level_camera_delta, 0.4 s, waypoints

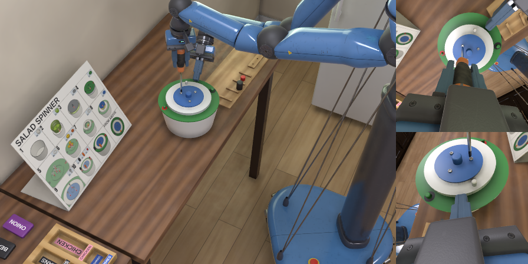R -3 1326 1479, -21 57 -79, -97 -1 26, 0. L -56 1177 1391, -2 100 2, 99 2 15, 30. Base. Camera 1458, 0 74 67, 100 0 0

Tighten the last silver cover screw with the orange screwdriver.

R500505499501500499501 L499501499502393499471 B500500500
